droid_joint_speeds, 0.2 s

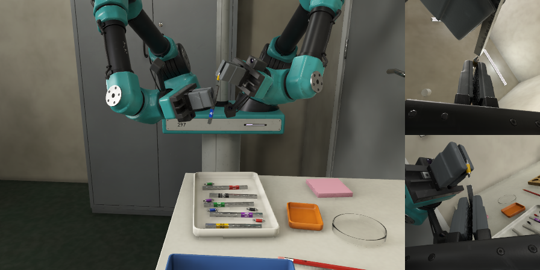R joints 6 50 95 107 73 36, 687 -68 195, 49 84 22, 87 -45 -20, 6. L joints -5 49 96 128 68 -145, 708 -31 257, 61 -74 29, 79 52 -34, 5. Camera 1480 -79 347, -96 0 -29, 0 100 0

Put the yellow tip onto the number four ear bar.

[0.00, 0.00, 0.00, 0.00, 0.00, 0.00, 1.00, 0.01, 0.02, 0.03, 0.01, 0.04, -0.04, 1.00]
